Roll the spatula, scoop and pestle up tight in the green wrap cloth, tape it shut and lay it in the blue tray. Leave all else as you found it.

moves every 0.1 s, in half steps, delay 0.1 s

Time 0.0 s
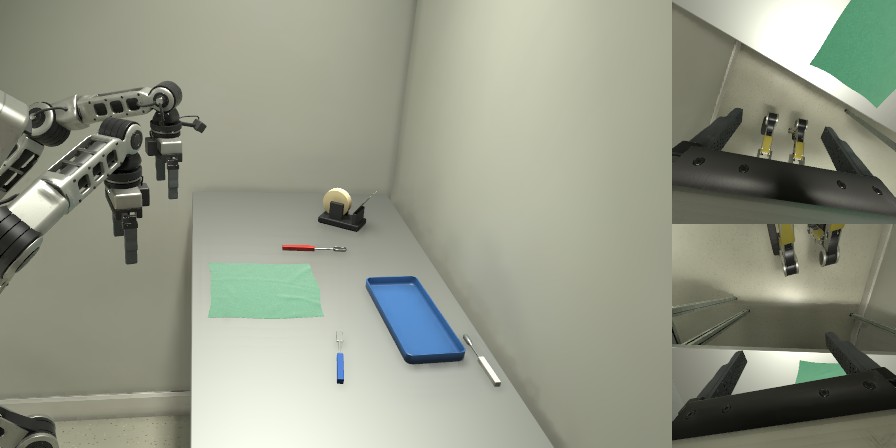C523 R411647537500600500455500589110e387614472 L410649622500600500545500411110e342617624

hold
R500496500 L500496500
R500486500e500486500 L500486500e500486500
R500472500e500470500 L500474500e499470502
R500462500e500460500 L500460500e500460500
R500452500e499458502 L500452500e503460497
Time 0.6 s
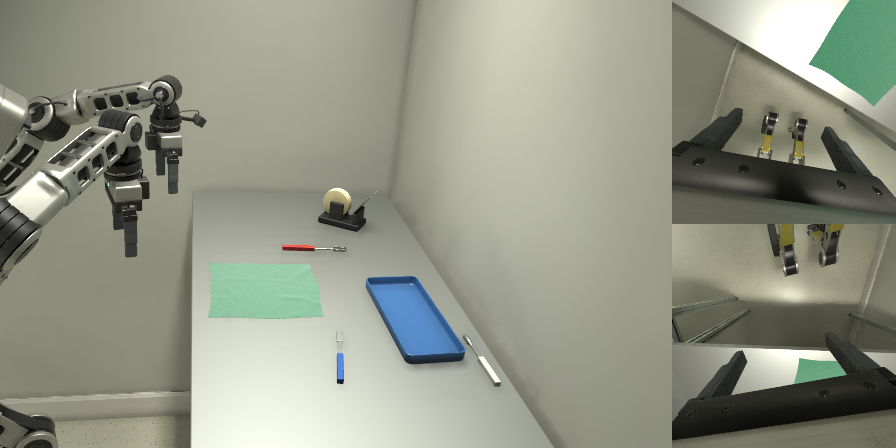C523 R411642537500600500455500589110e387611472 L410645622500600500545500411110e342614624

R500450500e498458504 L500450500e504460495
R500456500e499460502 L500456500e502460496
R500460500e500460500 L500460500e500460500
R500460500e500460500 L500460500e500460500
R500460500e500460500 L500460500e500460500
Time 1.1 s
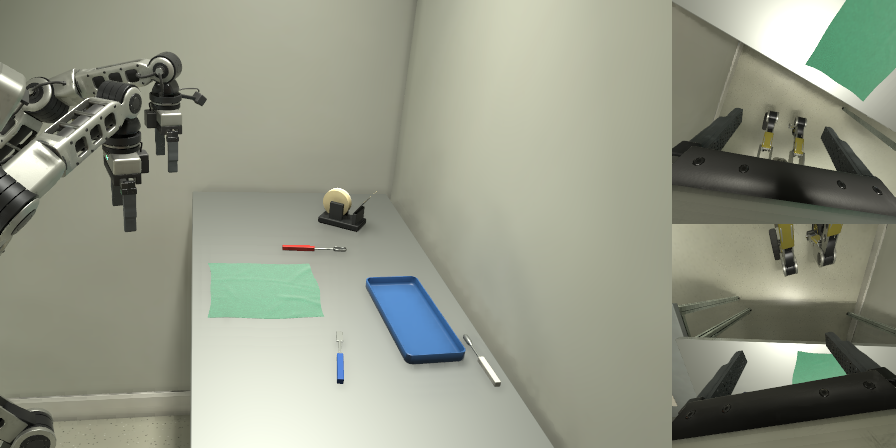C523 R411628537500600500455500589110e387597473 L410631622500600500545500411110e342601623

R500462500e501460498 L500462500e500460500
R500460500e500460500 L500460500e500460500
R500460500e500460500 L500460500e500460500
R500462500e501460498 L500462500e499460502
R500462500e501460498 L500462500e499460502
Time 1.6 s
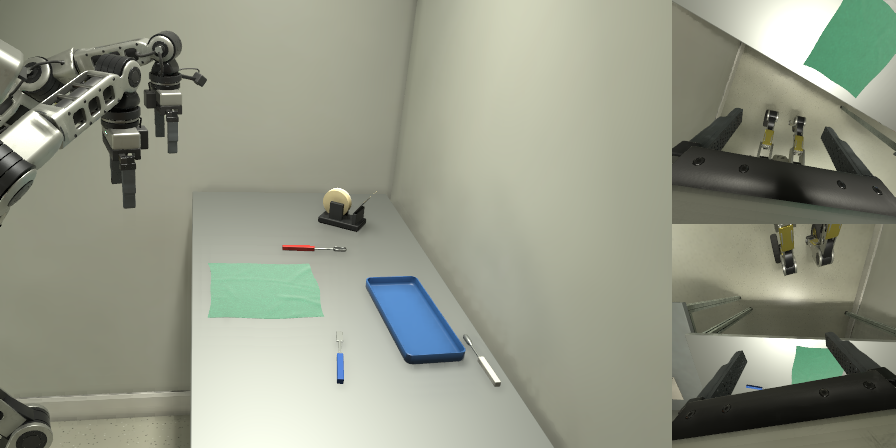C523 R411618537500600500455500589110e387588473 L410621622500600500545500411110e342592623

R500466500e501462498 L500464500e499460502
R500474500e502464496 L500474500e496460505
L500488500e496476505
hold
hold
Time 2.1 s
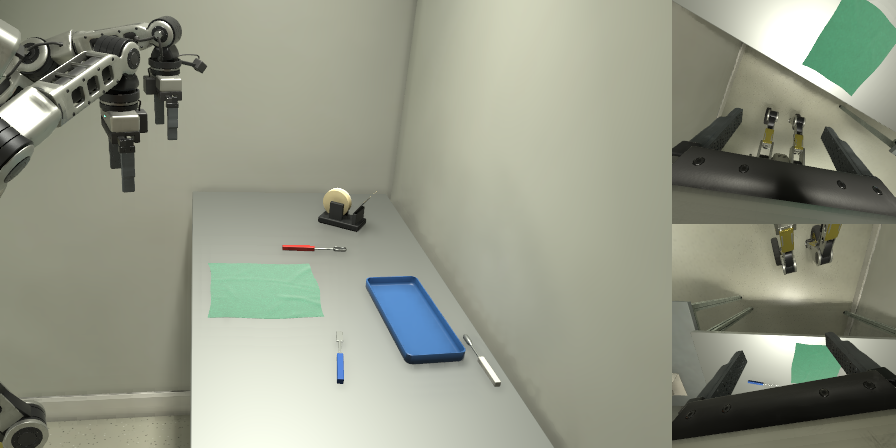C523 R411612537500600500455500589110e387579472 L410615622500600500545500411110e342582624

hold
hold
B502500499
B509500495
B521500488
B533499481
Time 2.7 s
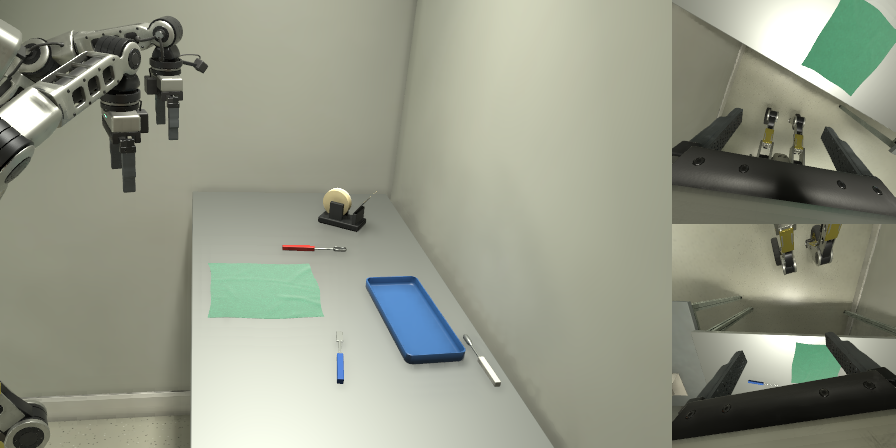C523 R412611537500600500456500590110e388579473 L412614621500600500544500410110e344582624

B543499476
R503500499 L504502500 B552499471
B558499467
B562498465
B563498465
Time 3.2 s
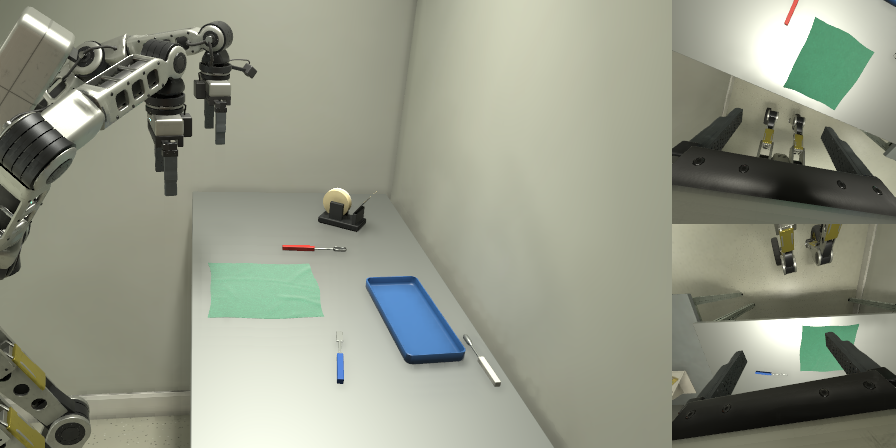C523 R433611537500600500465500594110e403579475 L442614621500600500535500406110e374582631

B562498465
B558498467
B552498470
B543499475
B534499481
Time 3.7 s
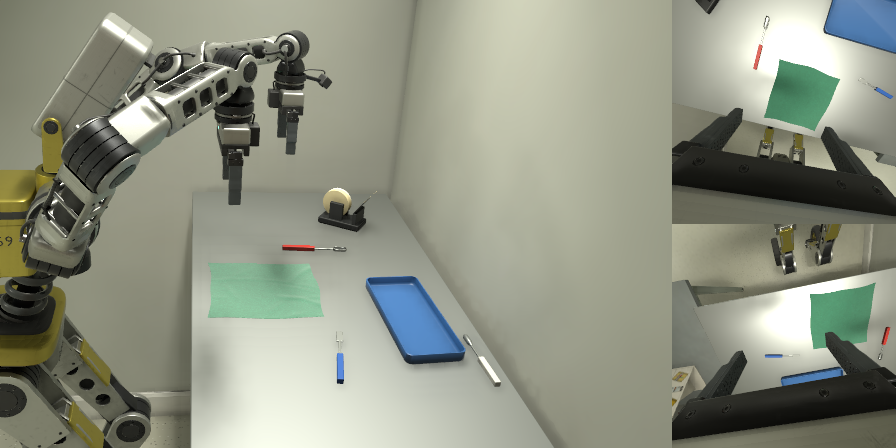C523 R465612533500600500478500598110e427579477 L485615616500600500522500402110e421582634

B523499487
L496498501 B511500494
R498500500
R496498501 L496496501
hold
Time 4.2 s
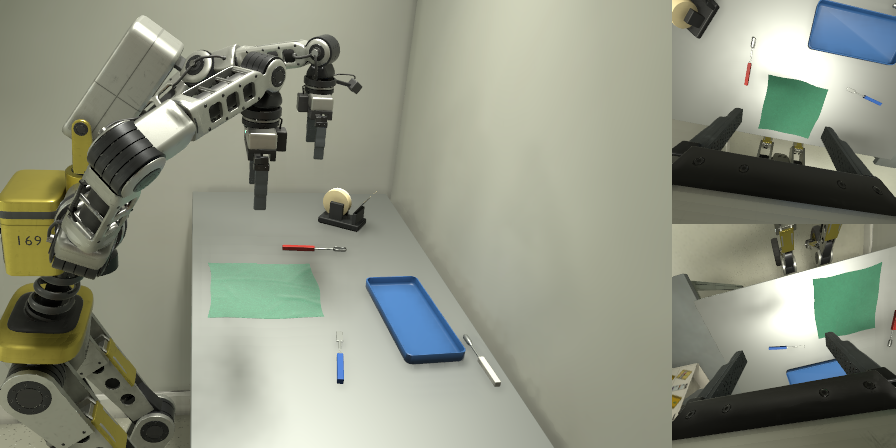C523 R472612532500600500481500598110e431579477 L494615614500600500519500402110e429582635

hold
hold
hold
hold
E503510
E510530
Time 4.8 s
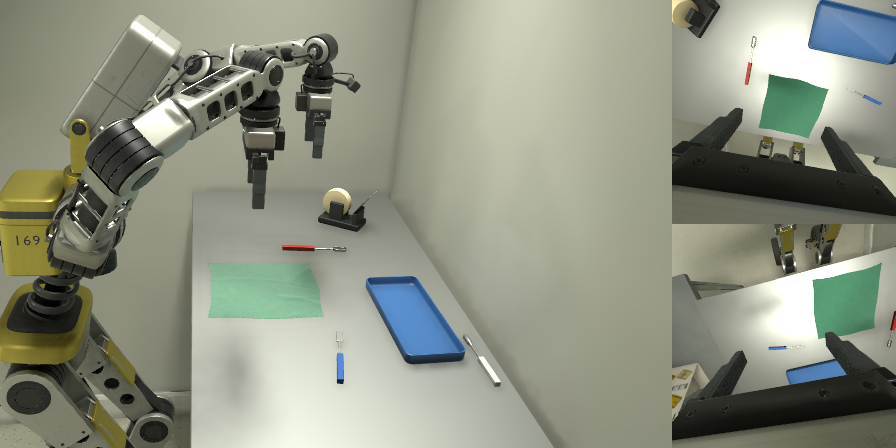C523 R472612532500600500481500598110e431579477 L494614614500600500519500402110e429582635

E515546
E514545
hold
hold
hold
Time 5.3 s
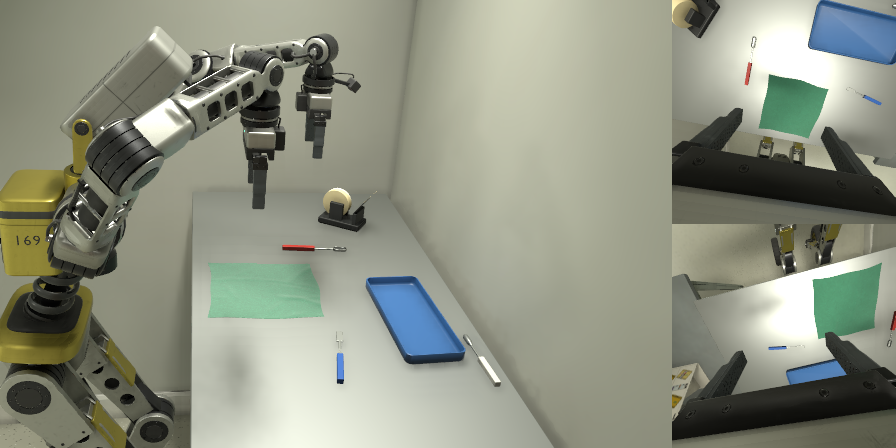C523 R472612532500600500481500598110e431579477 L494614614500600500519500402110e429582635

hold
hold
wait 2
R525536497500528500460e522518492 L500540522500500500460e496508542
R550572493500554500460e541534487 L499582547500502500460
R562586494500564500460e541536489 L502598555500504500460e493526582
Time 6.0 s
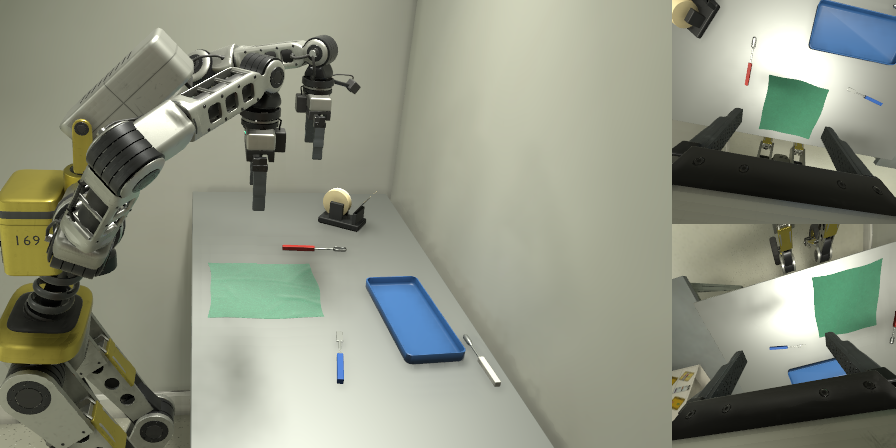C523 R473614531500600500490500599105e433581476 L494618616500600500519500402098e429583638

R561584491500564500466e533528496 L498594553500502500470e496536575
R559584491500564500500e537532497 L496592552500502500500e499542571
R558584493500564498500e539534499 L498592555e500546565
R560584493500564498500e539540499 L500594553500502500500
R559582491500564500500e542546502 L498594553500504500500e498552553
